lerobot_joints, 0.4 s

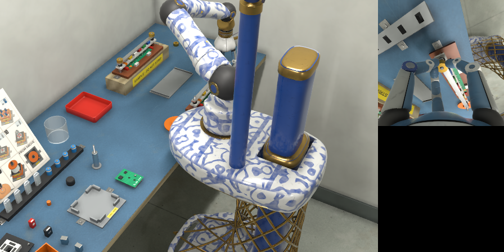R joints 23 70 -67 95 70 67 127, 277 -453 76, 0 0 -100, -55 83 0, 13, tips 0 -13 144, 12 12 144, -10 -11 137. Torso joints 577. Base. Camera -480 1219 1275, 37 -67 -64, -87 -49 0
{"j1.pos": 22.6, "j2.pos": 69.8, "j3.pos": -67.5, "j4.pos": 94.6, "j5.pos": 70.2, "j6.pos": 67.3, "j7.pos": 127.2, "grip.pos": 9, "thumb_x.pos": 0.0, "thumb_y.pos": -12.7, "thumb_z.pos": 143.8, "index_x.pos": 11.5, "index_y.pos": 12.0, "index_z.pos": 144.4, "middle_x.pos": -10.2, "middle_y.pos": -10.8, "middle_z.pos": 137.3, "t1.pos": 577.5, "forward.pos": 0.0, "left.pos": 0.0, "turn_left.pos": 0.0}

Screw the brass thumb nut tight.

{"j1.pos": 22.0, "j2.pos": 69.7, "j3.pos": -67.6, "j4.pos": 94.9, "j5.pos": 69.9, "j6.pos": 67.6, "j7.pos": 127.8, "grip.pos": 10, "thumb_x.pos": 0.0, "thumb_y.pos": -14.3, "thumb_z.pos": 144.2, "index_x.pos": 12.1, "index_y.pos": 12.3, "index_z.pos": 143.9, "middle_x.pos": -11.0, "middle_y.pos": -11.1, "middle_z.pos": 137.6, "t1.pos": 577.6, "forward.pos": 0.1, "left.pos": 0.3, "turn_left.pos": 0.1}
